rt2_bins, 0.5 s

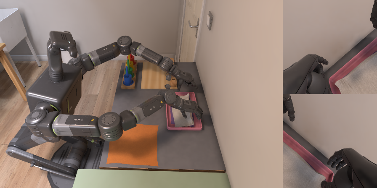R 775 25 76, 22 5 -97, 95 20 23, 43, tips 15 18 124, 21 76 125, 4 76 125, -13 77 122, -28 78 110. L 765 238 76, 23 -1 -97, -97 4 -23, 72, tips 15 12 123, 15 -106 124, 6 -44 75, -10 -40 68, -21 -39 60. Base. Camera 633 -726 891, -12 73 -67, 99 14 -4

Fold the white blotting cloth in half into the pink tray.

0 128 128 128 128 128 128 139 128 128 128 128 128 128 128 128 128 128 128 128 128 128 128 121 130 123 128 142 137 78 128 126 129 128 132 129 128 128 128 128 128 128 128 128 128 128 128 128
